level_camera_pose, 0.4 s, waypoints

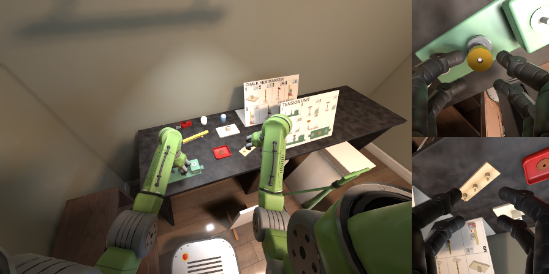R 248 585 435, 5 92 39, -99 0 13, 39, tips 18 -28 147, 18 28 147, -18 28 146, -18 -27 146. L -138 687 358, 0 100 0, 97 0 -24, 34, tips 19 25 147, 18 -25 147, -18 -24 146, -18 24 146. Base. Head -8 50. Camera 766, 0 77 64, 100 0 0
R562646359505592539401500513039t500500500i500500500m500500500r500500500 L465672339500600500597500476034t500500500i500500500m500500500r500500500 B500500500 E500500

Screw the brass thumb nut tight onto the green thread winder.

Rt500501500m500499500 L467672339500600500598500519034t500501500i500499500
